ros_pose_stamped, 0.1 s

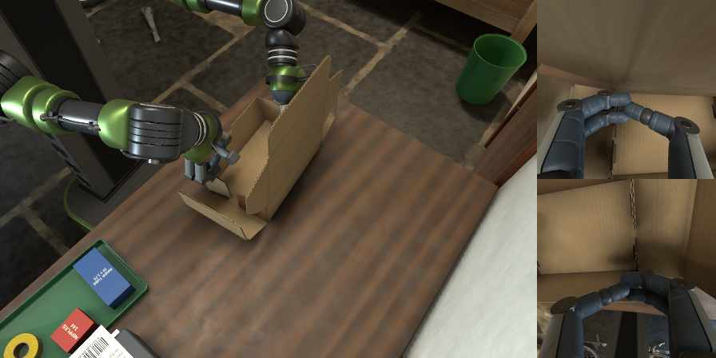R 482 -71 77, 4 9 -100, 0 -100 -9, 0, tips 0 -5 125, 12 2 128, -12 5 129. L 593 129 74, 58 -8 -81, -5 -100 6, 0, tips 0 5 128, 12 -3 130, -12 -4 127. Base. Camera 799 -376 745, -27 44 -86, 85 53 1
right_pose: {position: {x: 0.4823, y: -0.0715, z: 0.0774}, orientation: {x: -0.999, y: 0.002, z: -0.019, w: 0.046}}
right_gripper: {position: 0.0000}
right_thumb: {thumb_x: 0.0000, thumb_y: -0.0051, thumb_z: 0.1249}
right_index: {index_x: 0.0115, index_y: 0.0016, index_z: 0.1279}
right_middle: {middle_x: -0.0115, middle_y: 0.0050, middle_z: 0.1295}
left_pose: {position: {x: 0.5927, y: 0.1290, z: 0.0737}, orientation: {x: 0.952, y: -0.016, z: 0.304, w: 0.038}}
left_gripper: {position: 0.0000}
left_thumb: {thumb_x: 0.0000, thumb_y: 0.0045, thumb_z: 0.1278}
left_index: {index_x: 0.0115, index_y: -0.0035, index_z: 0.1300}
left_middle: {middle_x: -0.0115, middle_y: -0.0037, middle_z: 0.1275}
base: {forward: 0.0000, left: 0.0000, turn_left: 0.000}

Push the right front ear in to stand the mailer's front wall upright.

right_pose: {position: {x: 0.5088, y: -0.0721, z: 0.0648}, orientation: {x: -0.998, y: 0.002, z: -0.034, w: 0.045}}
right_thumb: {thumb_x: 0.0000, thumb_y: -0.0070, thumb_z: 0.1264}
right_index: {index_x: 0.0115, index_y: 0.0056, index_z: 0.1305}
right_middle: {middle_x: -0.0115, middle_y: 0.0061, middle_z: 0.1298}
left_pose: {position: {x: 0.5910, y: 0.1280, z: 0.0641}, orientation: {x: 0.952, y: -0.014, z: 0.302, w: 0.041}}
left_thumb: {thumb_x: 0.0000, thumb_y: 0.0040, thumb_z: 0.1281}
left_index: {index_x: 0.0115, index_y: -0.0028, index_z: 0.1303}
left_middle: {middle_x: -0.0115, middle_y: -0.0042, middle_z: 0.1297}
base: {forward: 0.0001, left: 0.0001, turn_left: 0.000}
